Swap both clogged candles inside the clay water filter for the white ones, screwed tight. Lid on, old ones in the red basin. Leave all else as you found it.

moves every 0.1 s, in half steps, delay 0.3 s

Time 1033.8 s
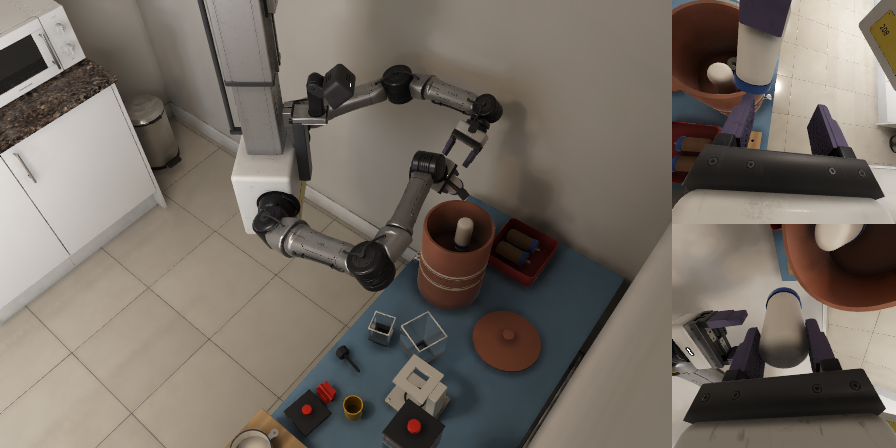C552 R569826537540582540448557436048e508806451 L575829564447566446422487562064e538812641

R508496417450430523500 L444506602558460460500
R506496433460440524500 L456504581545466466500
R503496451474456521500 L469500557530476475500
R503496474487478511500 L485500528515488487500
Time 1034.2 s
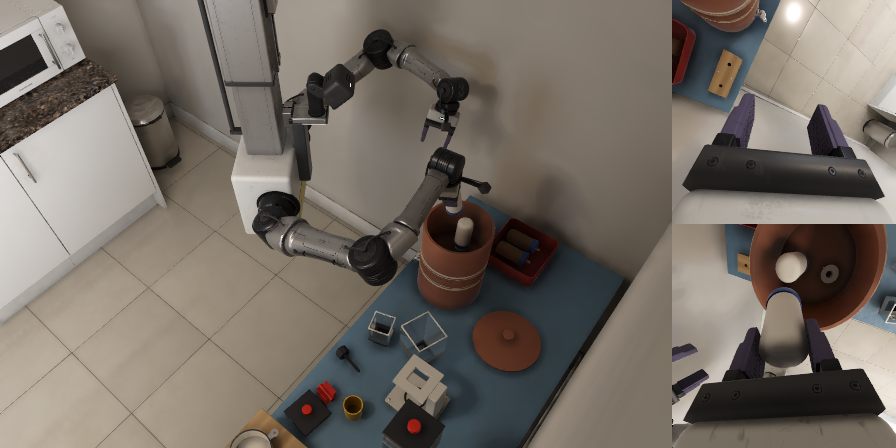C552 R570826521517597518481521404048e510804454 L562831587479595478405486529064e523793663

L497500506
R500500500
hold
hold
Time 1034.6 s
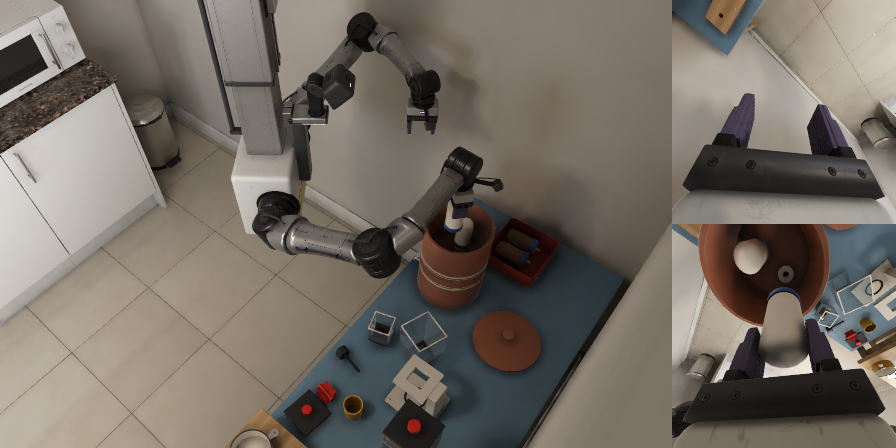C552 R571825510500600501513501401048e512803458 L554832600500600499400501509064e512785671

R500520500
R500546498e499516488
R500576498e500528482
R500594500
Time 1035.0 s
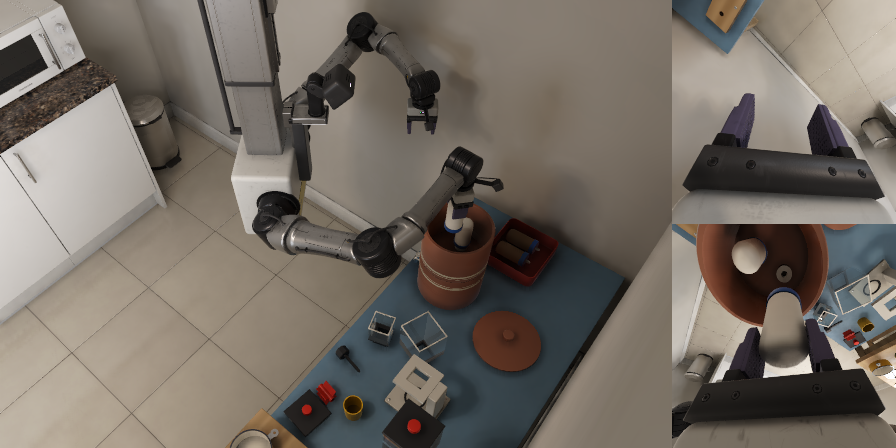C552 R571825510500600500513500401048e512803458 L555832600500600499400500509064e512785671

R500606500
R500602500
R500584500
R500562500
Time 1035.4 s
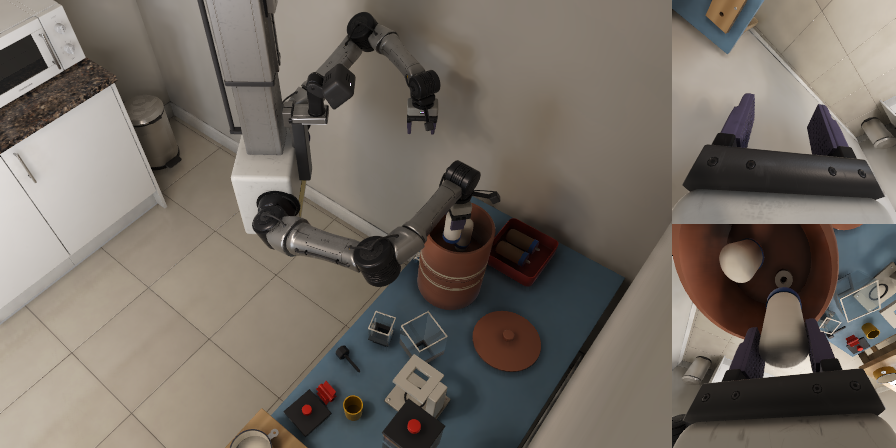C552 R571841510500600500513500401048e513809455 L555832600500600499400500509064e512784671

R500542500
R500530500
R500528500e500506498
R500524498
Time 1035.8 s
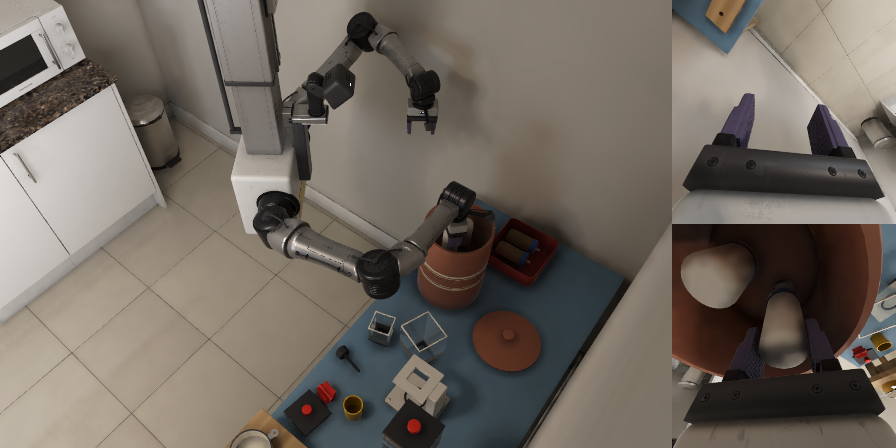C552 R571860510500600500513500401048e514818452 L555832600500600499400500509064e512785671

R500512500
R500504500
hold
hold
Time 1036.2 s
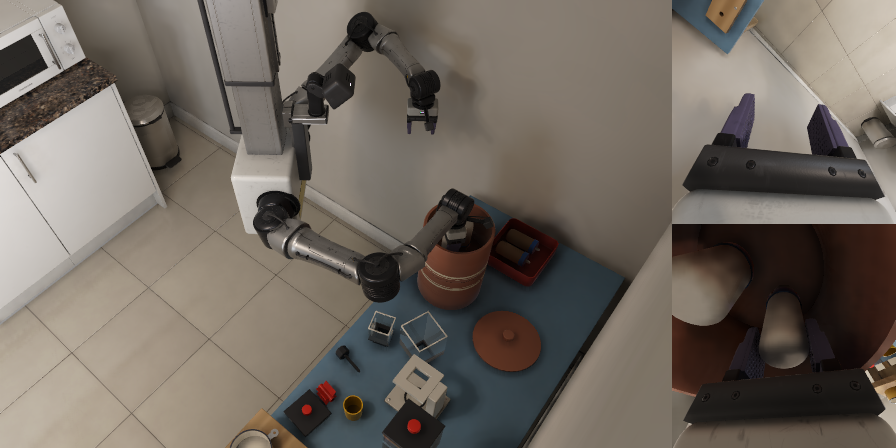C552 R571866510500600500513500401048e514821451 L555832600500600499400500509064e512784671

R500500500500550500500
R500500500500598500500
R500500500500614500500
R502500500500616500500e498486502
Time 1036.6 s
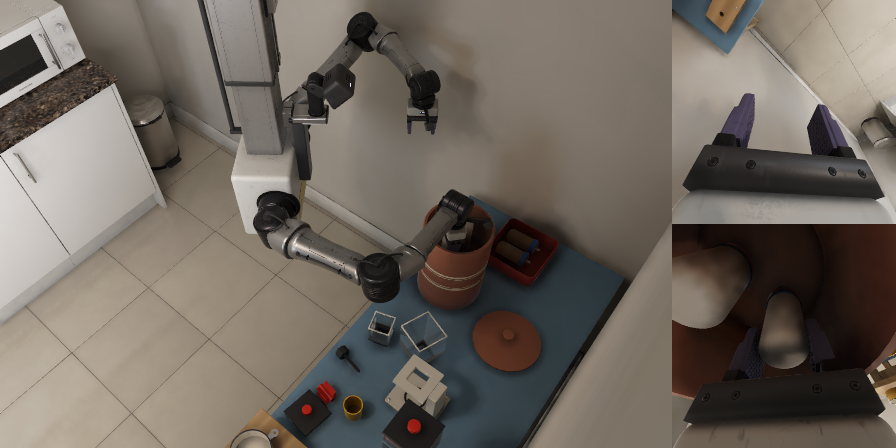C552 R571867510500600500508500400048e514821451 L555832600500600499400500509064e512784671

R502500500498618500500
R502500500498618500500
R502500500500618500500
R502500500500618500500e498486502
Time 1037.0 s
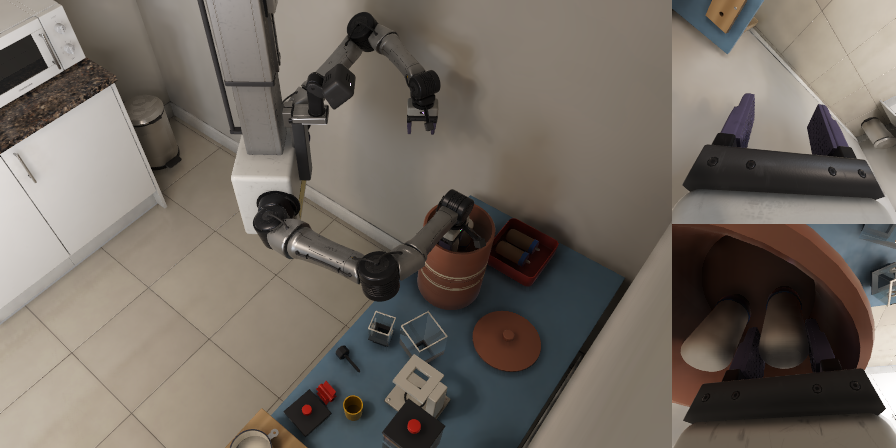C552 R571867510500600500429500429048e513819452 L555832600500600499400500509064e512785671

R502500500500616500500
R502500500500618500500
R502500500500618500500
R502500500500616500500e498484504
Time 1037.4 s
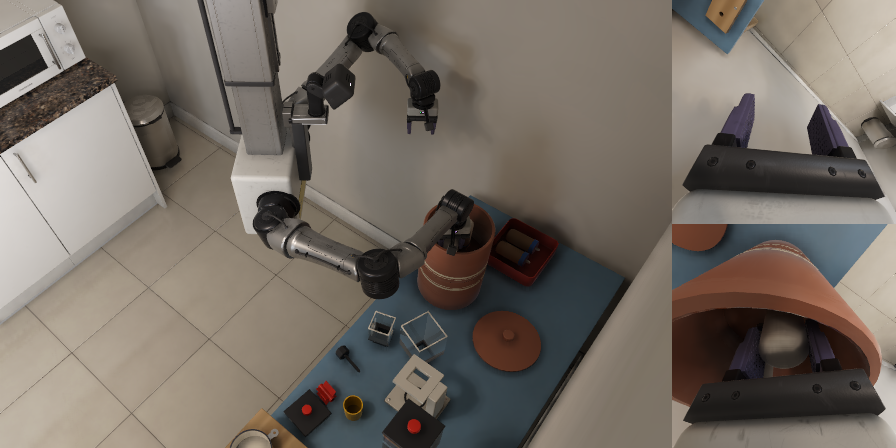C552 R571867510500600500401500511048e513817452 L554832600500600499400500509064e512785671

R502500500500616500500
R502500500500618500500
R502500498500618500500
R502500498500618500500e499482506
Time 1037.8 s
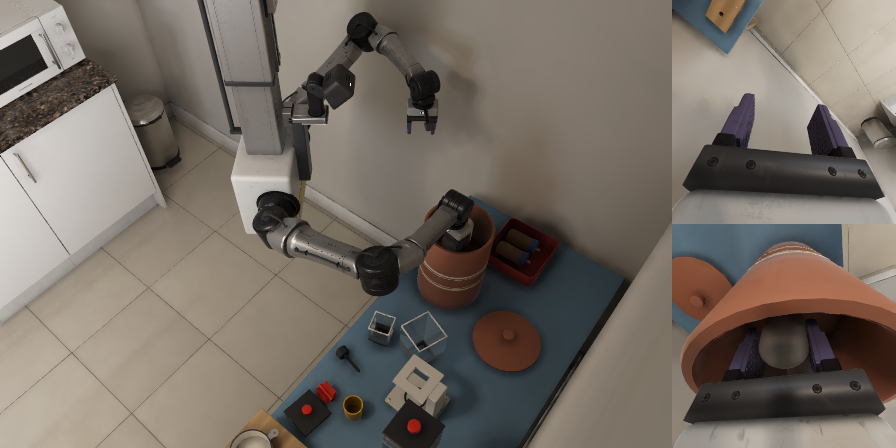C552 R571867510500600500445500584048e513814453 L554832600500600499400500509064e512785671

R502500498500618500500
R502500498500616500500
R502500498500616500500
R502500498500618500500e497480506
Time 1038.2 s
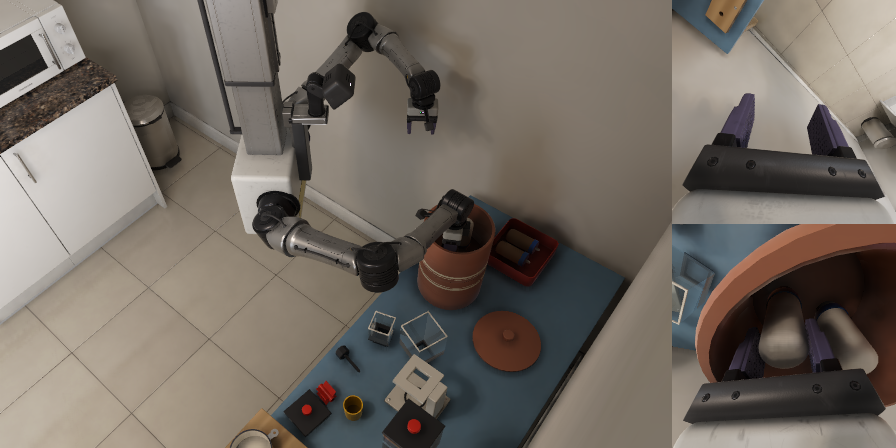C552 R571867510500600500531500595048e513811453 L555832600500600499400500509064e512785671

R500500498500618500500
R500500498500610500500
R500500498500568500500
R502500500500524500500
